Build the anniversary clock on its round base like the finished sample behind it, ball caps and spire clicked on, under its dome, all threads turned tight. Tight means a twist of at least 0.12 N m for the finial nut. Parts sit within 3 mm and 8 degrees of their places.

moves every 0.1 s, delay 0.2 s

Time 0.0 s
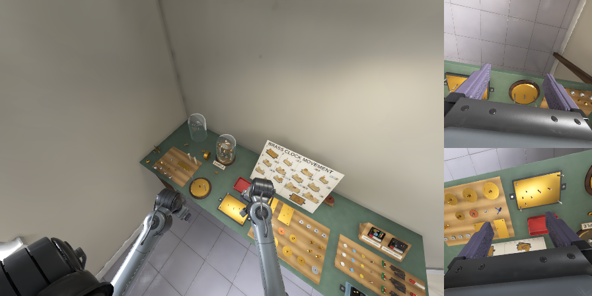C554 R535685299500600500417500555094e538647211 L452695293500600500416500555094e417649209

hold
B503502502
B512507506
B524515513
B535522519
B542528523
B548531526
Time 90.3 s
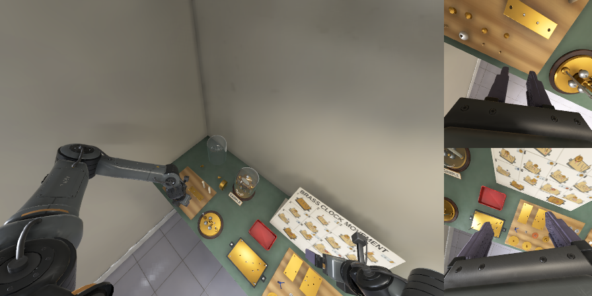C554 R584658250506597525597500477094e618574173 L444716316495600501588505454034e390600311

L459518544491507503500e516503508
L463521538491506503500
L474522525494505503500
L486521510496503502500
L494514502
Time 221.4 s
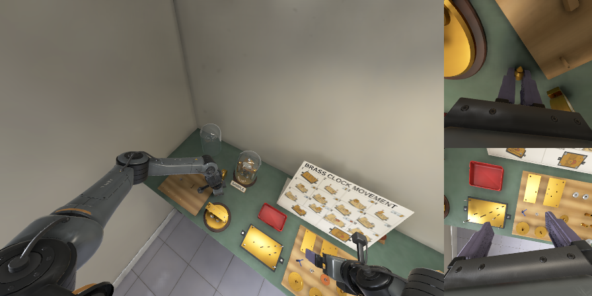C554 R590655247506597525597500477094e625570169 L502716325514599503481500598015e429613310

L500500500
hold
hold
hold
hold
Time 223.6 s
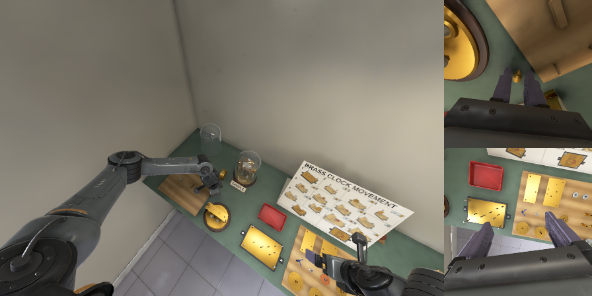C554 R591655247506597525597500477094e625570169 L499715324515599503479500598025e423612309

hold
L499500500500500500475
hold
hold
hold
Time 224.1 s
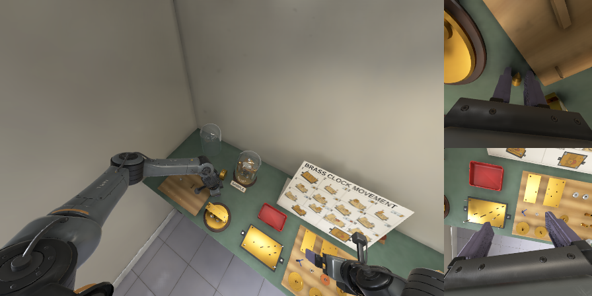C554 R590655247506597525597500477094e625570169 L499717324514599503479500598025e424613309

hold
hold
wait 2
L501489499501504499500e495492504
L502477498502509497500e488486506
L502471496504519493500e478483504
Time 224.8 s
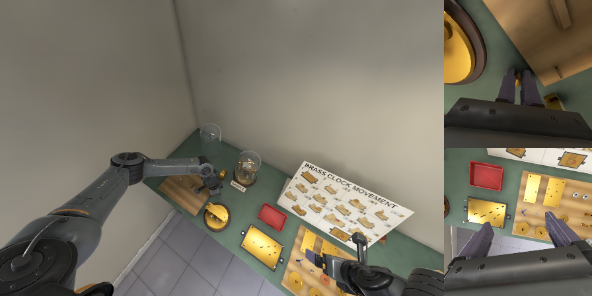C554 R590655247506597525597500477094e625570169 L499717324514599503479500598015e424613309

L503471492507528490500e471482502
L504474488509532489500
L505477487511533488500
L505479486513533488500
L504481484514532488500
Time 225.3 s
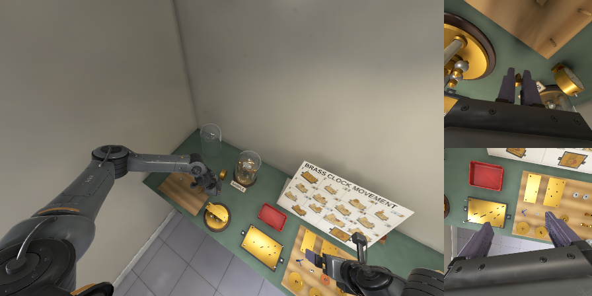C554 R590655247506597525597500477094e625570169 L500703321529596504519490598015e413604311

L505482484516531489500
L505484485517530489500
L505485485519529489500
L505485484520529488500
L504486483522528489500
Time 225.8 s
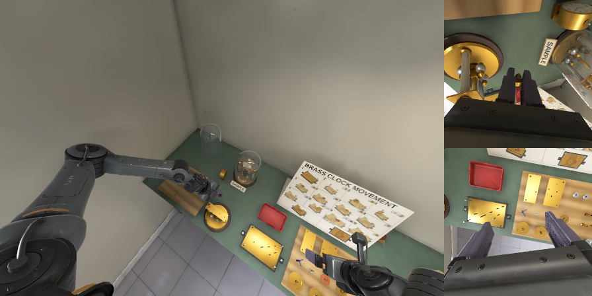C554 R590655247506597525597500477094e625570169 L503693313550587505561461569015e399599307

L504486484523526489500e487494494
L504488484524525489500
L505488485526524489500
L504489483527523489500
L504489483528522489500
